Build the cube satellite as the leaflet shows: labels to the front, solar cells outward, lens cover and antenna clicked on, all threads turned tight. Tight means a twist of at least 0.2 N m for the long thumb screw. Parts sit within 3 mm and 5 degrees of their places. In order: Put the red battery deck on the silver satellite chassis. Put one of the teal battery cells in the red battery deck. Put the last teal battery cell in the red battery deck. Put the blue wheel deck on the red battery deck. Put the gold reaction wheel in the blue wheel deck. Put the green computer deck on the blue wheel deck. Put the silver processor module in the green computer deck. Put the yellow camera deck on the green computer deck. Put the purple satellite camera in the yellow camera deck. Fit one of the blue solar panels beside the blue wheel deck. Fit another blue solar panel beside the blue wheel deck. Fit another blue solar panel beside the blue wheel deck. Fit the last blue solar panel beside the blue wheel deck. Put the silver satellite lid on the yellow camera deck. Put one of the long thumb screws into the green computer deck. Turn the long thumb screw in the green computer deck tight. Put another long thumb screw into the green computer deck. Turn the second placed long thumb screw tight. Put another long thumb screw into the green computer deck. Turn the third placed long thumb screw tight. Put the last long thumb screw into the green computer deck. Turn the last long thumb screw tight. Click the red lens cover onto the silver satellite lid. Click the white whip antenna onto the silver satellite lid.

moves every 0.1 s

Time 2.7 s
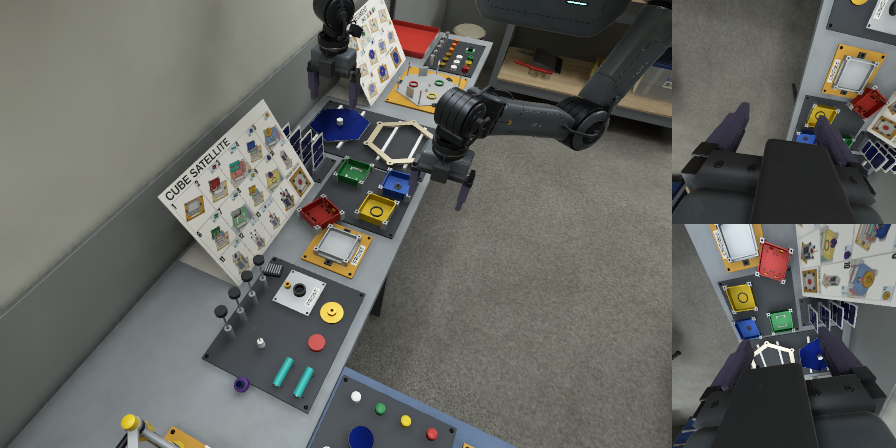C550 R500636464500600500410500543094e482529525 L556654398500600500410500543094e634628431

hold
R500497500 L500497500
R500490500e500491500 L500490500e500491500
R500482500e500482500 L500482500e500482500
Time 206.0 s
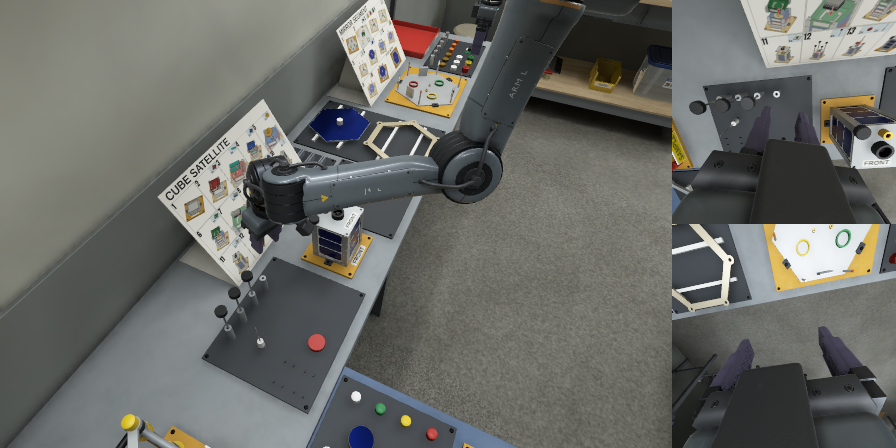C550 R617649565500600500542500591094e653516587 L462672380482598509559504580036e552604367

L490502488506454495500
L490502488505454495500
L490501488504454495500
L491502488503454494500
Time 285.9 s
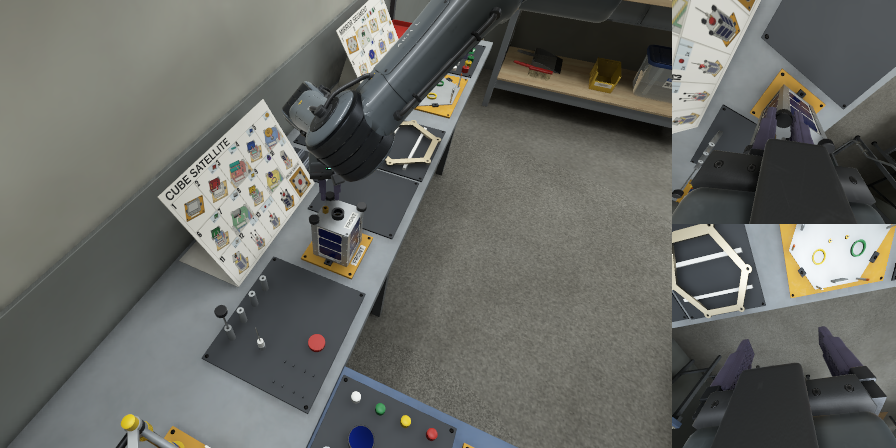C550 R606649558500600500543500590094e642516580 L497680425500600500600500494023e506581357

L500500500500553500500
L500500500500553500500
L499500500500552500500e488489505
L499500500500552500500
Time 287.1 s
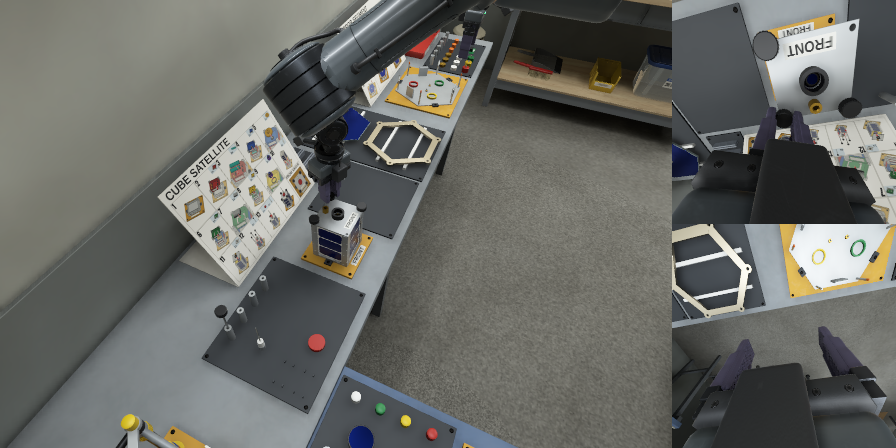C550 R606649558500600500543500590094e642516580 L498680425500600500420500440023e493568364

L499499501501552500500
L499499501500549500500
L499499501500530500500
L499499501501510500500
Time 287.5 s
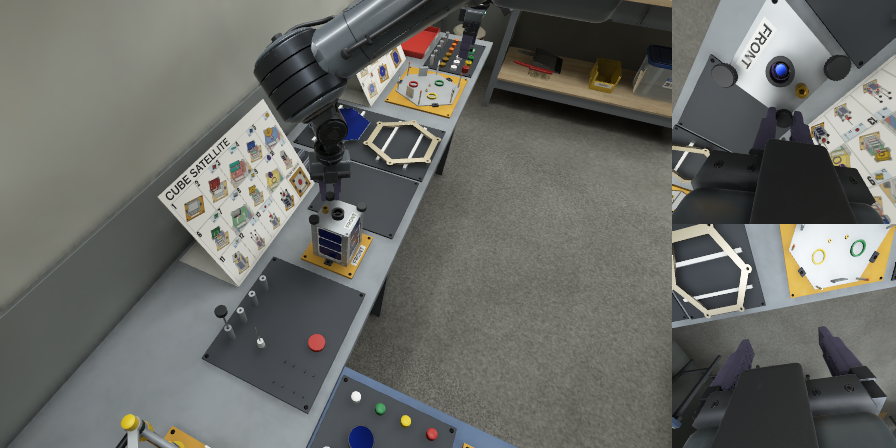C550 R606649558500600500543500590094e642516580 L497680425500600500400500492023e490565366

hold
L499499501500500500500
hold
hold
L499499501500518500500
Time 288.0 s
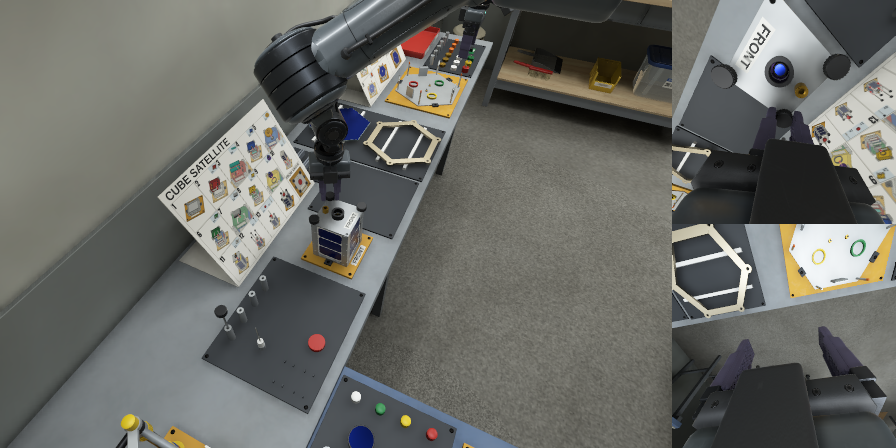C550 R606649558500600500543500590094e642516580 L497680425500600500400500496023e490565366

L499499501500535500500
L500499501500540500500
L500499501501542500500
L500499501501543500500e492489510
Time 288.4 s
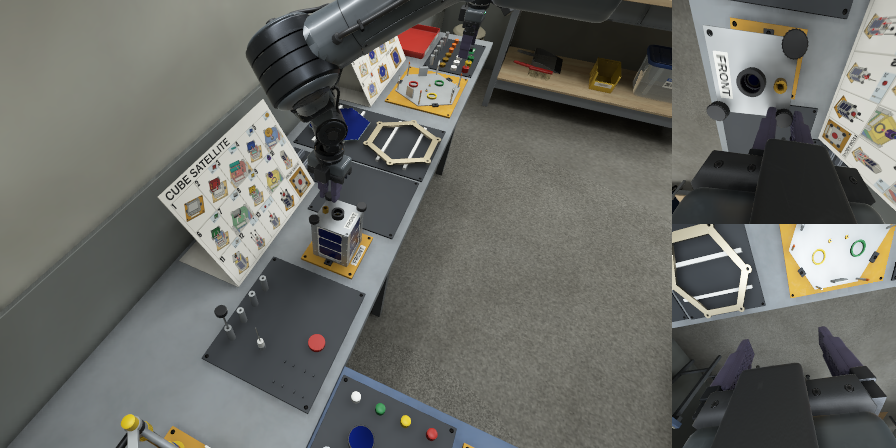C550 R606649558500600500543500590094e642516580 L498680425500600501416500555024e487562369

L499499500500542500500
L499499500500542500500
L499499500500539501510
L499499500500524500506
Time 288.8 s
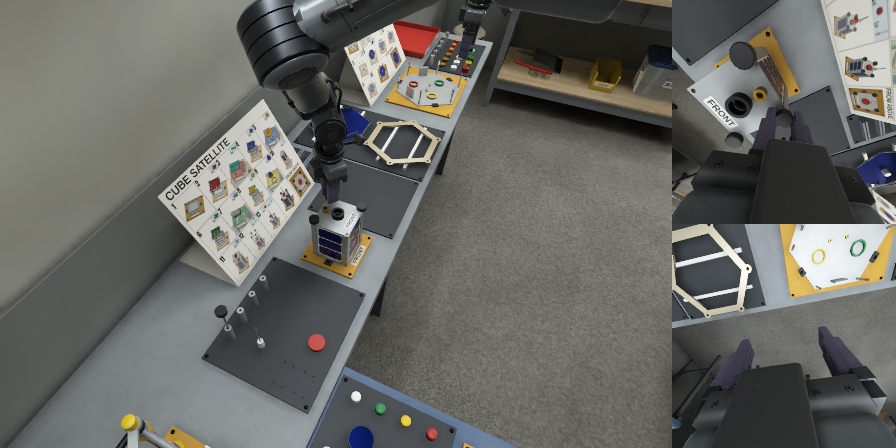C550 R606649558500600500543500590094e642516580 L498680425500600500460500592024e484558374

L499500500500509500500
hold
L501500500
hold
hold
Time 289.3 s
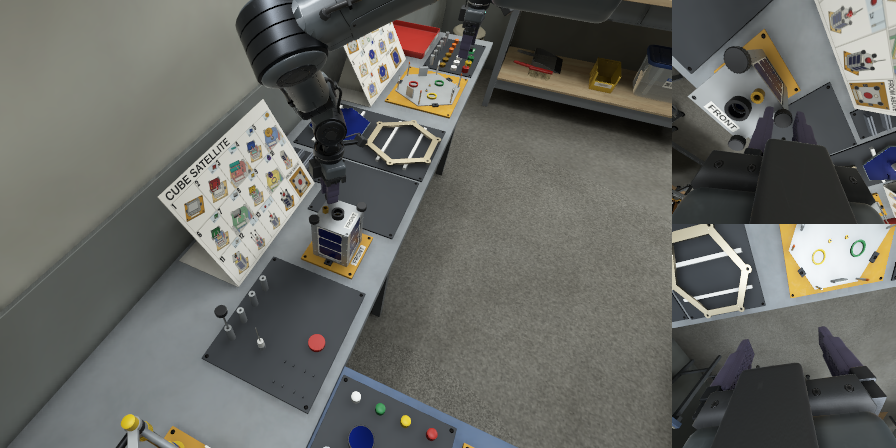C550 R606649558500600500543500590094e642516580 L497680425500600500463500593030e484557374

L500500500
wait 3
L500496500500477500500
L500492500500454500500
L500492499500446500500
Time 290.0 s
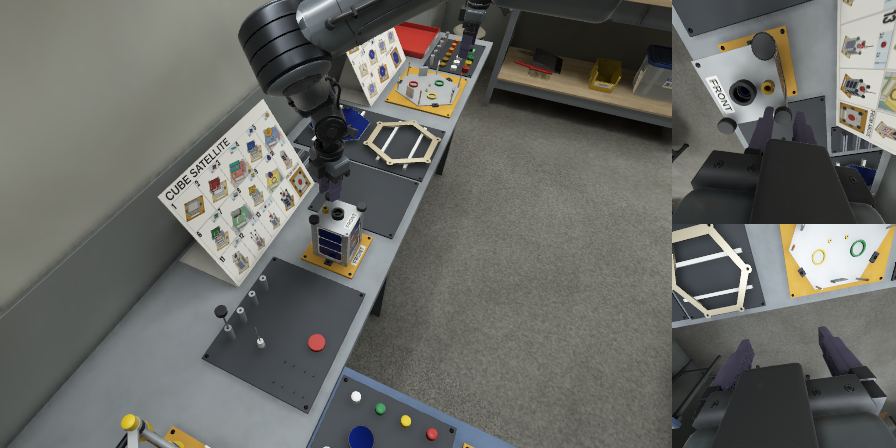C550 R606649558500600500543500590094e642516580 L497678425500600500426500568030e485558371

L500493500500446500500
L500495500500446500500
L500496500500446500500
L500496499500445500500e506506492
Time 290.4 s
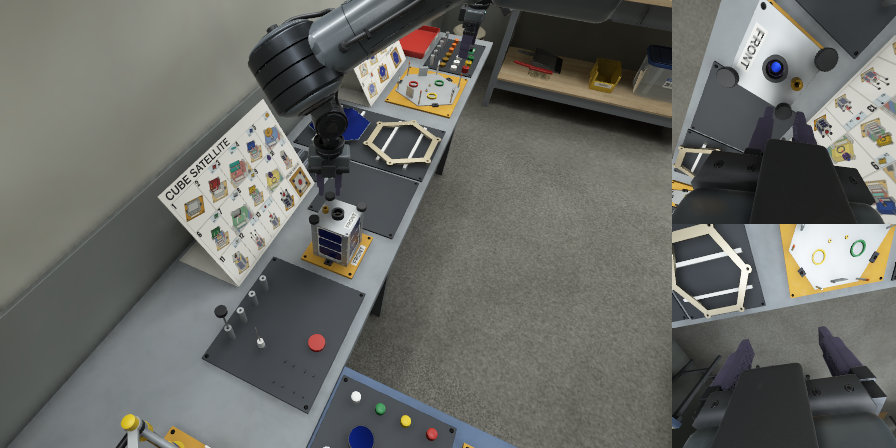C550 R606649558500600500543500590094e642516580 L497676425500600500400500490030e489562365

L500497500500446500500
L500498500500446500500
L501499500500446500500
L500498500500446500500
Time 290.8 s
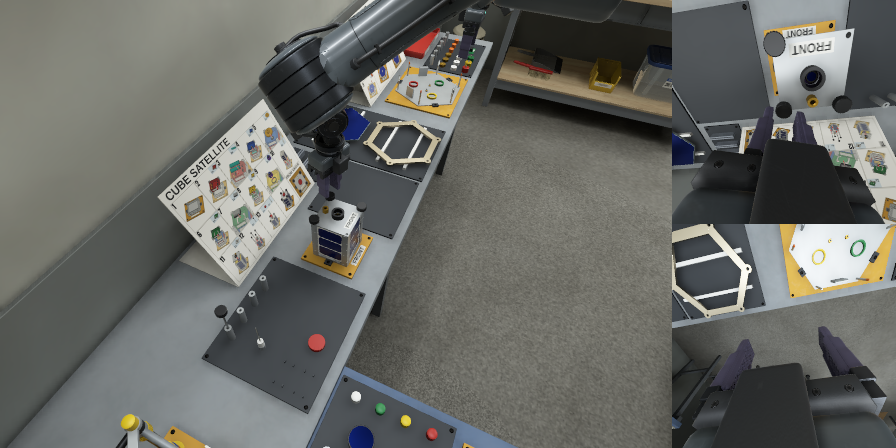C550 R606649558500600500543500590094e642516580 L497675425500600500440500420030e492566362

L500498500500446499500
L500499500500446500500
L500500500500446500500e506507497
L500500500500446500500
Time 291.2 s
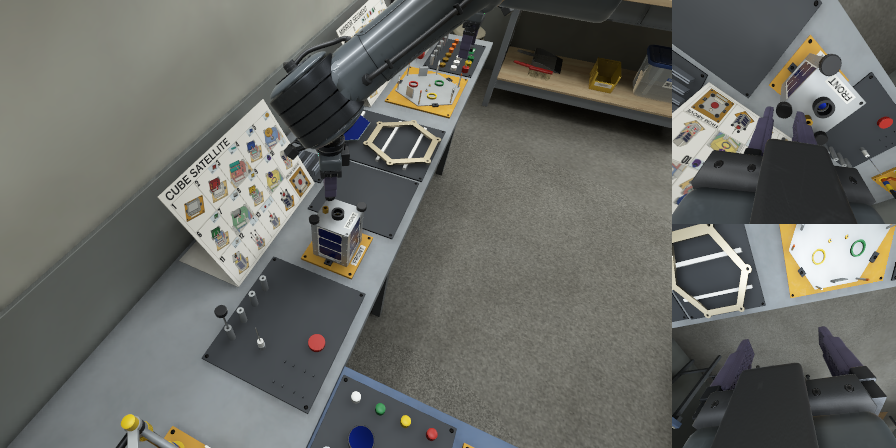C550 R606649558500600500543500590094e642516580 L497674425500600501520501402030e495569359

L499499500499446500500
L501499500500446500500
L501500500500445500500
L500500500500446500500
